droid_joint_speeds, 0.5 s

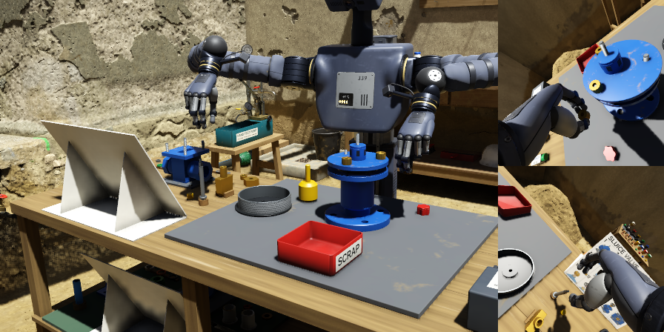R joints 113 66 -97 111 -101 72 -138, 540 -291 249, 0 0 -100, 100 9 0, 52, tips 15 13 124, 24 80 125, 6 80 125, -10 40 66, -21 39 59. L joints 114 69 -113 128 65 -63 60, 486 254 157, 0 0 -100, -100 10 0, 15, tips 16 -32 124, 24 -62 125, 7 -63 124, -10 -43 56, -22 -42 51. Torso joints 679. Camera 1776 532 536, -84 -47 -27, -48 88 -5

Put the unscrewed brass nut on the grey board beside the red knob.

[0.01, 0.00, 0.00, 0.00, 0.01, 0.01, 0.00, 0.46, 0.000, 0.000, 0.000, 0.000, 0.000, 0.000, 0.000, 0.000, 0.000, 0.000, 0.000, 0.000, 0.000, 0.000, 0.000, -0.46, -0.16, -0.20, -0.04, -0.74, 0.06, 0.72, 0.99, 0.000, 0.000, 0.000, 0.000, 0.000, 0.000, 0.000, 0.000, 0.000, 0.000, 0.000, 0.000, 0.000, 0.000, 0.000, -0.003]
